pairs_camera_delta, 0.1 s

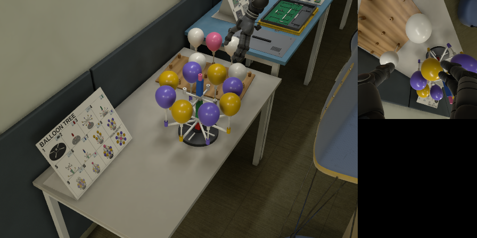R 255 -337 1963, -42 75 52, 27 65 -71, 112, tips 0 -68 176, 15 66 178, -15 66 178. Base. Camera 2138, -1 -74 -67

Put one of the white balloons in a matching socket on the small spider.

position x=+35 y=+15 z=+33 rotation rx=-0.6 ry=+0.3 rz=-0.4 grip=+1 thumb thumb_x=+0 thumb_y=+0 thumb_z=+0 index index_x=+0 index_y=+0 index_z=+0 middle middle_x=+0 middle_y=+0 middle_z=+0
